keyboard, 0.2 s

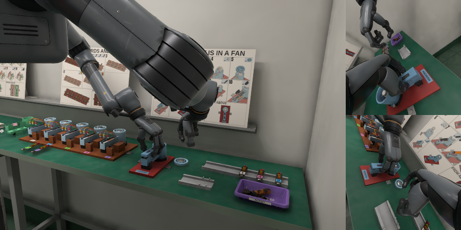R 55 290 797, 0 100 0, -19 0 98, 16, tips 17 24 107, 26 69 109, 6 44 75, -13 40 66. L -78 353 869, 0 100 -2, -92 1 39, 19, tips 16 -30 123, 25 -65 124, 6 -66 124, -14 -42 57. Base. Camera 418, 1 23 97, 100 -2 0

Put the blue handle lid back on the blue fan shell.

L> d1 f1 s1 x15
